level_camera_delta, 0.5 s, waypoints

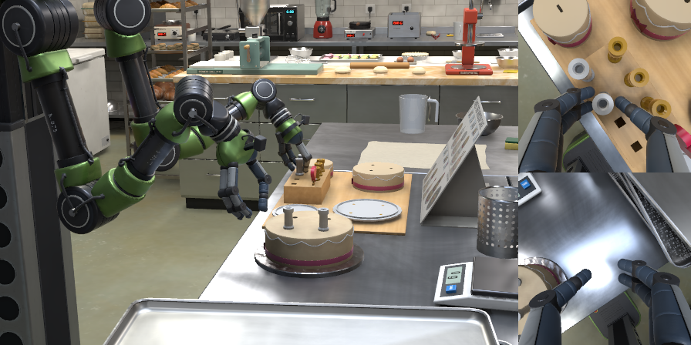R -23 455 1448, 25 94 -23, -67 0 -74, 37, tips 0 -27 145, 12 27 146, -12 27 146. L 103 571 2206, 26 93 26, 62 4 -78, 28, tips 0 23 145, 12 -22 147, -12 -22 147. Base. Camera 656, -1 26 97, 100 2 0

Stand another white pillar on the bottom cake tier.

R500500500t500500500i500500501m500500501 L500500500500500500483t500491500i500509500m500509500 B500500500
